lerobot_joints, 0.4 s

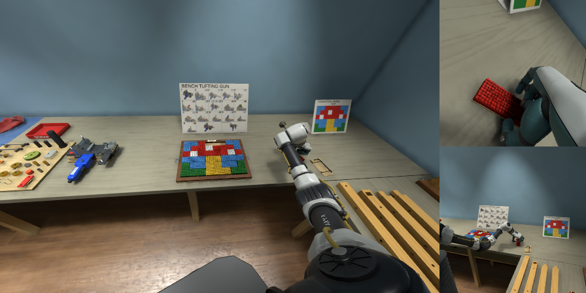R joints 33 44 59 4 -80 72, 445 -694 15, 1 0 -100, -1 -100 0, 29, tips 16 17 107, 16 77 108, 6 44 74, -10 40 66, -22 39 59. Torso joints 258. Base. Head -26 38. Camera 123 -43 600, 64 -34 -69, -43 -90 4
{"j1.pos": 32.8, "j2.pos": 44.3, "j3.pos": 59.0, "j4.pos": 3.8, "j5.pos": -80.0, "j6.pos": 72.0, "grip.pos": 30, "thumb_x.pos": 16.1, "thumb_y.pos": 16.6, "thumb_z.pos": 107.0, "index_x.pos": 15.9, "index_y.pos": 77.3, "index_z.pos": 108.1, "middle_x.pos": 6.3, "middle_y.pos": 43.7, "middle_z.pos": 74.1, "ring_x.pos": -9.8, "ring_y.pos": 40.1, "ring_z.pos": 66.0, "little_x.pos": -21.6, "little_y.pos": 39.1, "little_z.pos": 59.3, "t1.pos": 258.3, "forward.pos": 0.0, "left.pos": 0.0, "turn_left.pos": 0.0, "pan.pos": -25.8, "tilt.pos": 37.7}

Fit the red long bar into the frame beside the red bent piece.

{"j1.pos": 33.1, "j2.pos": 44.0, "j3.pos": 58.0, "j4.pos": 3.5, "j5.pos": -79.3, "j6.pos": 71.9, "grip.pos": 19, "thumb_x.pos": 17.0, "thumb_y.pos": 22.4, "thumb_z.pos": 106.0, "index_x.pos": 16.8, "index_y.pos": 68.3, "index_z.pos": 107.3, "middle_x.pos": 6.3, "middle_y.pos": 43.7, "middle_z.pos": 74.2, "ring_x.pos": -9.9, "ring_y.pos": 40.0, "ring_z.pos": 65.9, "little_x.pos": -21.4, "little_y.pos": 39.0, "little_z.pos": 59.3, "t1.pos": 258.4, "forward.pos": 0.0, "left.pos": 0.0, "turn_left.pos": 0.0, "pan.pos": -25.7, "tilt.pos": 37.7}
